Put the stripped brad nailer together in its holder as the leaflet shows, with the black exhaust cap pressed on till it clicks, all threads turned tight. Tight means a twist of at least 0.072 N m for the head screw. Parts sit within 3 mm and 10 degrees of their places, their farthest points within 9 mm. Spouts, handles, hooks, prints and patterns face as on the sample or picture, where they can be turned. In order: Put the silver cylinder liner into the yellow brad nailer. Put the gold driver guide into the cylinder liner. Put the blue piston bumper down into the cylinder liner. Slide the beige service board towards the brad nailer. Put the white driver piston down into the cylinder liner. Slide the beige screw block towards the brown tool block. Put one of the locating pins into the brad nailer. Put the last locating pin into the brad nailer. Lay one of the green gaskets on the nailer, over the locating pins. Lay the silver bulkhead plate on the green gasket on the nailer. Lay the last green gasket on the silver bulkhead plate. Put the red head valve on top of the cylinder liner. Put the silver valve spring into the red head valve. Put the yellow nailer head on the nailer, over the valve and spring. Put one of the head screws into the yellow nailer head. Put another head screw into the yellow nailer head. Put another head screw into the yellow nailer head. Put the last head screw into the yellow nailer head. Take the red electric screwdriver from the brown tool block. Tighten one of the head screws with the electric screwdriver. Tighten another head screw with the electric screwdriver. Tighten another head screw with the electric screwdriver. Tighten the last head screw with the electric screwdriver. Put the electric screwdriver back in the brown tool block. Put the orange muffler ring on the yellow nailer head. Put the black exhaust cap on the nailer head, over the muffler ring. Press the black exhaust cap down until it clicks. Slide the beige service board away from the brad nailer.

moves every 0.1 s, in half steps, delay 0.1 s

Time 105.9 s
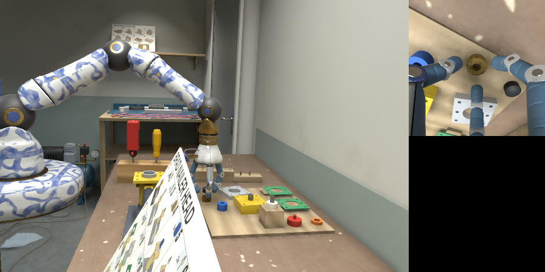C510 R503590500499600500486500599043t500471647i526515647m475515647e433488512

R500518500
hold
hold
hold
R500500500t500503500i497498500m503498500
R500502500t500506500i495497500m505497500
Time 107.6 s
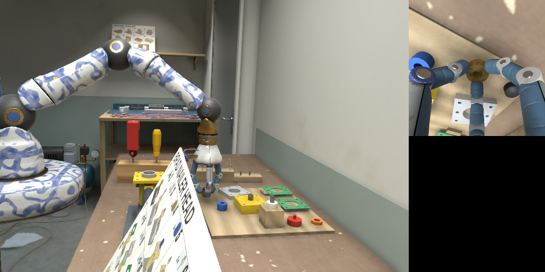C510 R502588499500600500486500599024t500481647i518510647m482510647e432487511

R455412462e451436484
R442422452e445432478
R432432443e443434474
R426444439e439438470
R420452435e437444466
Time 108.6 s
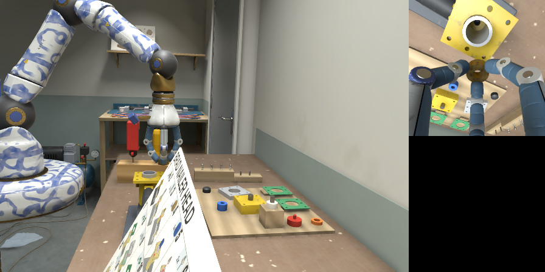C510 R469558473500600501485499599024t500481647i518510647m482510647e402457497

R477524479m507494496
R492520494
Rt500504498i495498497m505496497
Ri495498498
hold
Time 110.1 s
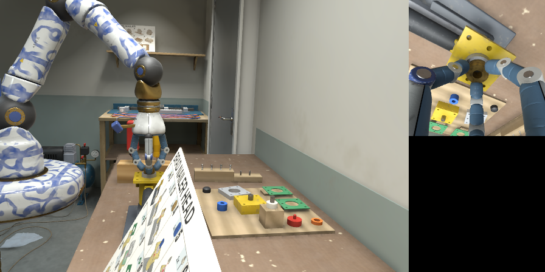C510 R463563467500600501485500599024t500480647i517510646m482510647e400455494

Ri494496498
hold
Rt500506498
Rt500504498i495497498m506497498
Rt500501499i498499499m502499499
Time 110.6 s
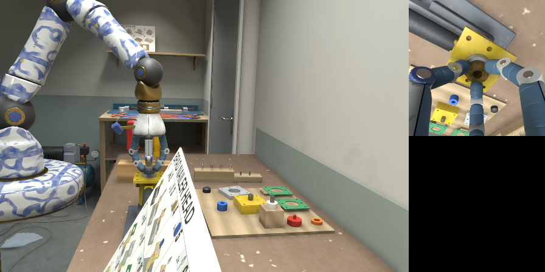C510 R463564467500600501485500599024t500480647i517510647m482510647e401456494

Rt500499500i501500500m499500500
Rt500499500i501501500m499501500
Rt500498500i502501500m499501500
Rt500497500i503502500m498501500
Rt500494500i506503500m495503500
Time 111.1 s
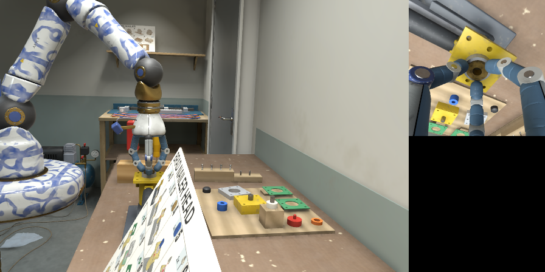C510 R463564467500600501485500599028t500478647i518510646m480511647e401456494

Rt500493500i506504500m495503500
hold
R500500500
hold
hold
R500498500
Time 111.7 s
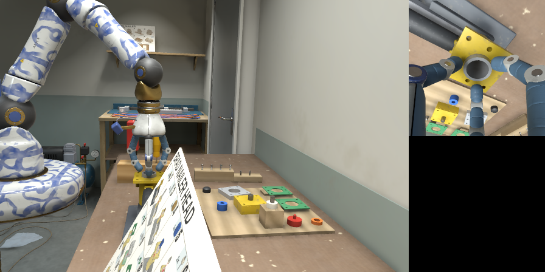C510 R463564467500600501485500599042t500471647i525515647m475514647e401456494

R502482500
R510468502500498500500
R540468511500494500500
R573482523500488500500e547528524
R595512530500482502500e577546531
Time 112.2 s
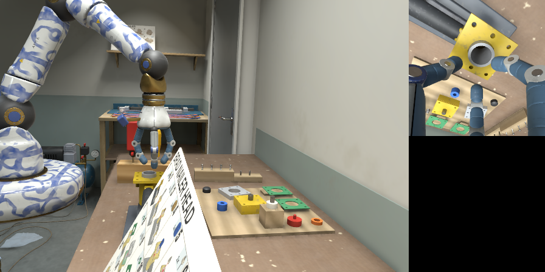C510 R468558469500600500483500598042t500471647i525515647m475514647e400456494

R601538532500480500500e589558527
R601554530500480500500e589566517
R601560530502478498500e588572511
R599564532502478498500
R597566530500478498500
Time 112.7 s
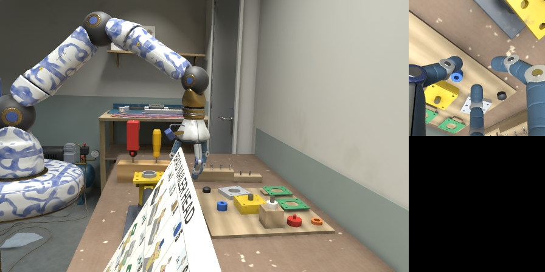C510 R496571478499600501463499593042t500471647i525515647m475514647e427475501

R593568529500482498500
R583566525502486496500
R555556518502490496500
R530542509
R512522504
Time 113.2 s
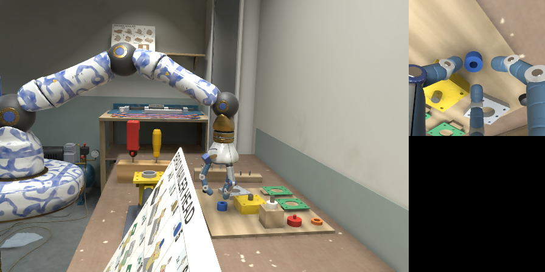C510 R513585483499600501453499588042t500471647i525515647m475514647e439492499

R504508500500500498500
hold
hold
R500512500
R502522500
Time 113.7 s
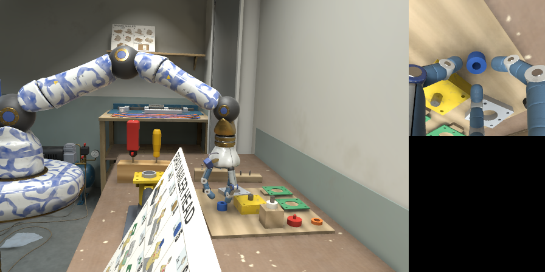C510 R514587483500600501453499588042t500471647i525515647m475514647e441494499

R500526500
R500522500
R500512500
hold
hold
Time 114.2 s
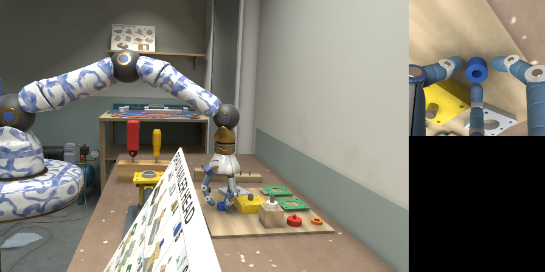C510 R514592483500600501453499588042t500471647i525515647m475514647e442497498

hold
R498502500t500506500i496497500m505497500e502506508
R498504498e500506508
Rm505497500e500504504
Rt500506500i496498500m505497500
R500500500t500505500i496498500m505497500
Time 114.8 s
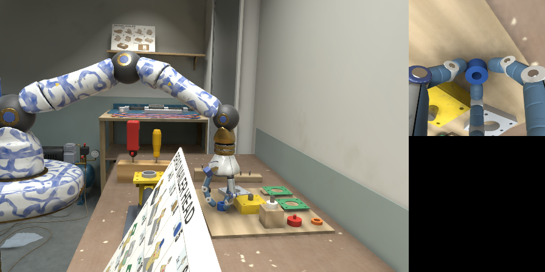C510 R514593483500600501453499588030t500477647i521512647m480511647e442497500

Rt500505500i496498500m505497500
Rt500501500i496497500m501499499
R500498500t500504498i496498498m505497497
R500486500t500507497i492496496m509495495
R496470500i493496496
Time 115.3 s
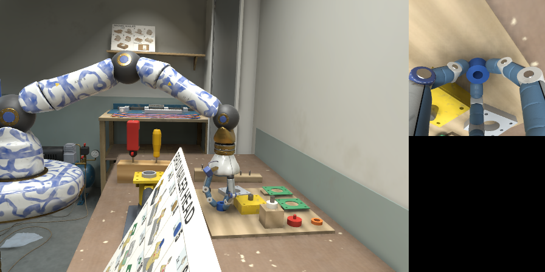C510 R514592483499600501453499588025t500480647i519511647m482510647e442497500

R482448495t500505498i495497497m507496497
R468432489i495497498
R449424482
R431426477t500505498i494497498m508496497
R419432475t500506497i493496497m508495496
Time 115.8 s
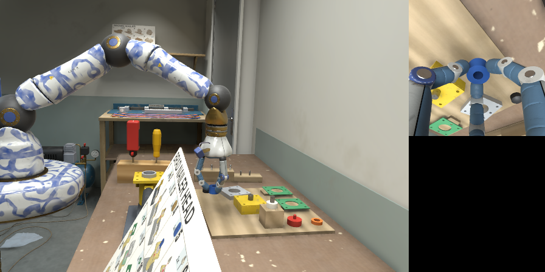C510 R506577480500600501453499588025t500481647i519511646m483510647e435486499

R411438473t500507497i492496496m509494496e430424499
R409446471
R407450471
R405452468i492496497
R403456470
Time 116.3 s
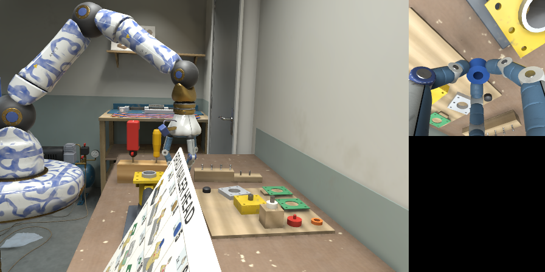C510 R483563473501600501453499588024t500481646i518510646m483510647e416466498

R407468473
R417482475
R443504482
R468520489
R490520496
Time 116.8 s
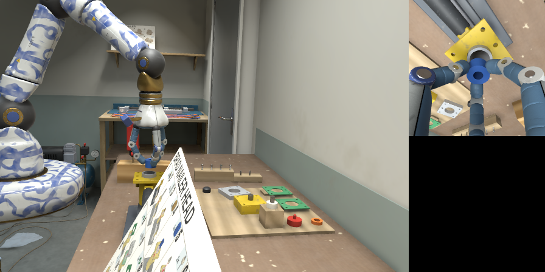C510 R463559467500600501452499588024t500481646i518511646m483510647e398454490

hold
hold
hold
R502502500e502502508
R502504500e504502508
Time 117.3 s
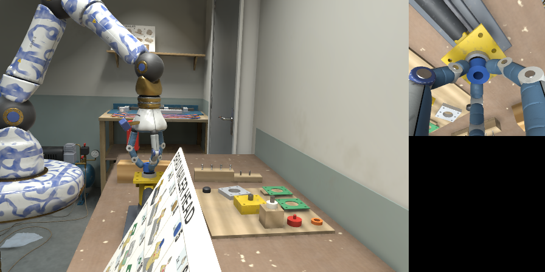C510 R463561467500600501452499588024t500481646i518511646m483510647e399455491

R502506502e504502504
R500506500e502500502
R500506500e502500502
R500504500e502500502
R500508500500500498500e504502502
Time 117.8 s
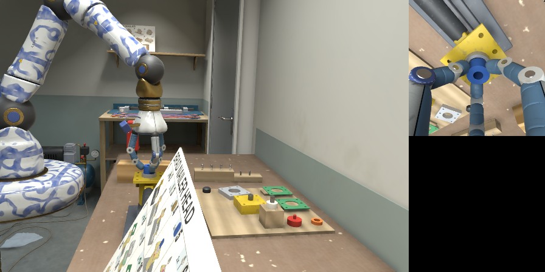C510 R463562468500600501453499588024t500481646i518511646m483510647e400455492

R500512500
hold
R500504500t500506498i493496497m508495497
Ri492496496m509495496
Ri492496497
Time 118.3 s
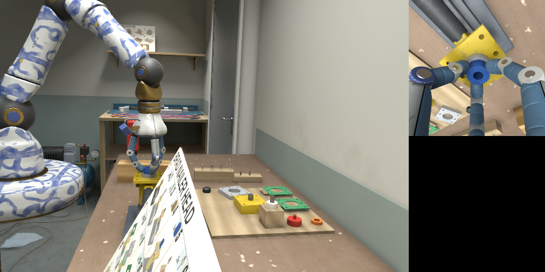C510 R463563467500600501453499588024t500481647i518511646m483510647e400455492

Rt500505498i494497498m507496497
Rt500502499i498499499m502499499
Rt500499500i501500500m499500500
Rt500499500i501501500m499501500
Rt500498500i502501500m498501500
Rt500497500i502501500m498501500
Rt500493500i505503500m495503500
Rt500489500i509506500m491505500
Rt500485500i513508500m487508500
Rt500483500i516509500m485509500
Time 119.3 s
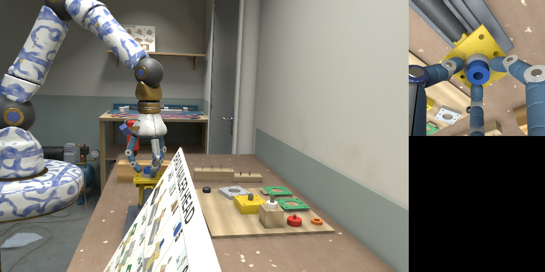C510 R463564467500600501453499588043t500471647i526515646m475514647e400455492

Rt500482500i517509500m484509500
Rt500483500i516509500m484509500
Ri509506500
Ri504503500
hold
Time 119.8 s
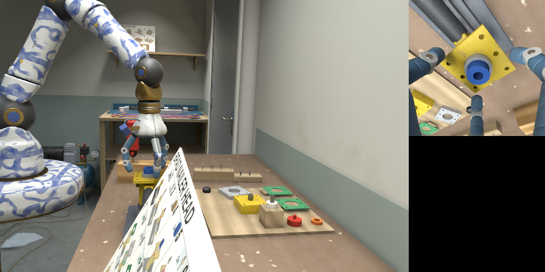C510 R463564467500600501453499588091t500446647i546527647m454527647e401455492

hold
R500498500
R500488500
R498478504
R489478520496500498500
R479484537492500498500
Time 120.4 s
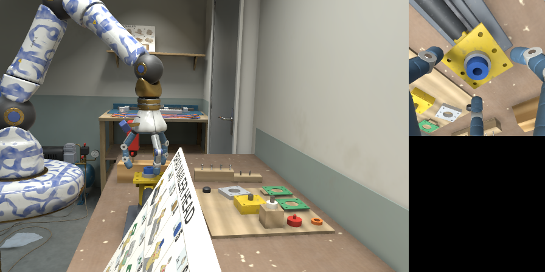C510 R462560469501600500453500588092t500446647i546527647m453527647e397454492

R472492549488500496500
R474498549488500496500
R479504539492500496500
R485510525496500498500
R491516514498500500500
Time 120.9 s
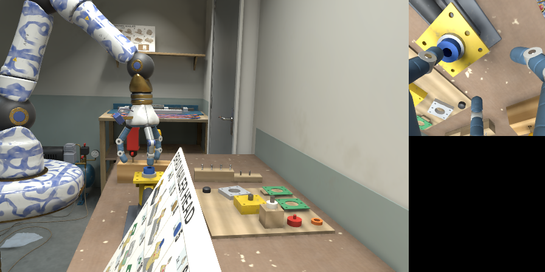C510 R457560479504600492453509588092t500446647i546527647m453527647e388451492

R498520506
R500528500
R500534498
R500540500
R500542500
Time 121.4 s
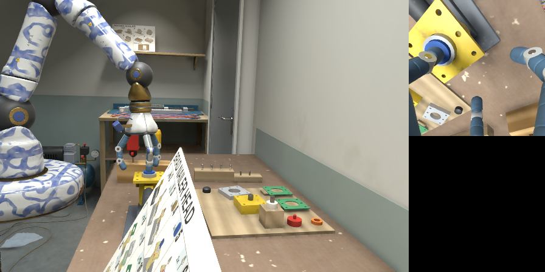C510 R456566480505599491453510587092t500447647i546527647m453527647e391452494

R500542500t500499500
R500540498
R500534498t500499500
R500526498
R500522498
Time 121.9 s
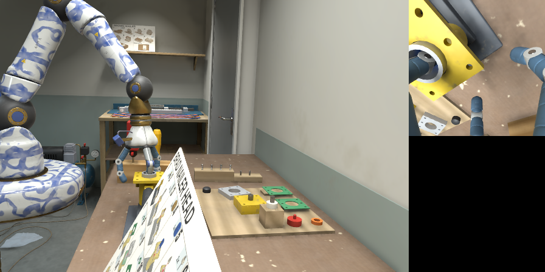C510 R456575480505599491453511588092t500447646i546527647m453527647e397455498

R500520500t500498501e516510511
R500514500
hold
hold
R500508498t500498500
R500512498
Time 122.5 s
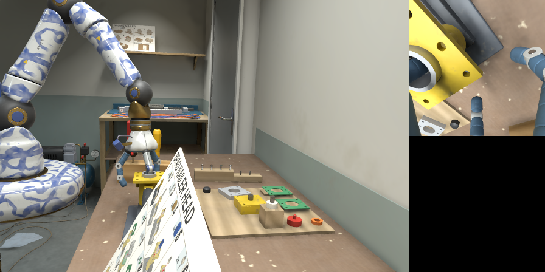C510 R456578480505599490453511588092t500446647i546527647m453527647e399456500

R500512498
Rt500498501
hold
hold
R500494498
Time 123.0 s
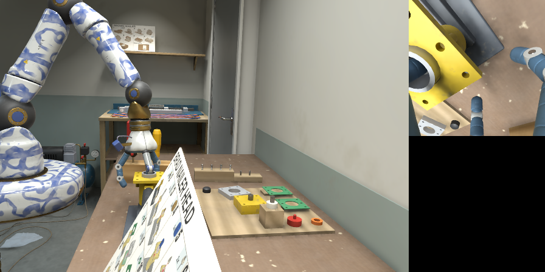C510 R456578480506599489453512587092t500446646i546527647m453527647e399456500

R500478498t500498502
R500460498
R500448498
R500450500t500501499
R502460500
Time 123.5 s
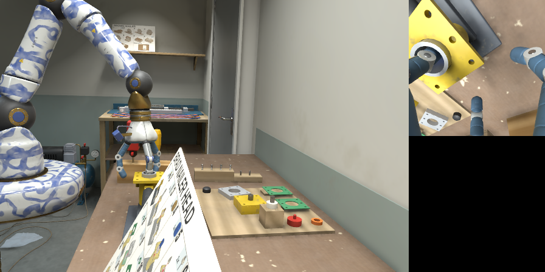C510 R456569479505600491453510588093t500445648i546527647m453527647e393453495

R500478500
R500492500
hold
hold
R502484500t500502500i498498500m502499500
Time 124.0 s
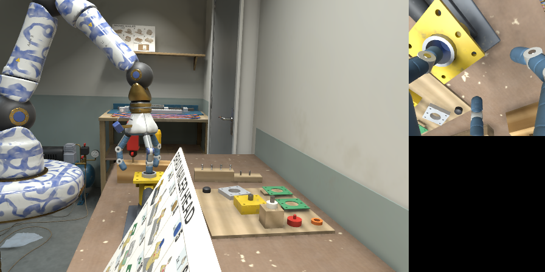C510 R456566480504600491453510588092t500445647i546527647m453527647e391452494

R510470500t500505500i496497500m504498500
R532462503502498500500
R556464506502496502500t500505500i496498500m504498500
R574478507502494502500t500505500i496498500m504498500
R582496509502494502500t500505500i496498500m504498500e569532537
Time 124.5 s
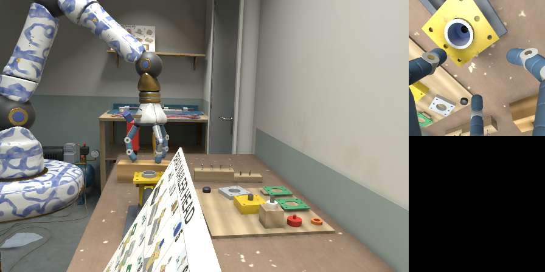C510 R464558480504600492451508587082t500451647i542524647m457525647e392453494

R584512509502494502500t500505500i496498500m504497500e577540535
R586518509504494502500t500505500i496497500m504497500e577544525
R584522507504494500500t500505500i496497500m504497500e575548515
R582524507504494500500t500505500i496497500m505497500e572550509
R580530509504492500500t500505500i496498500m505497500e570554503
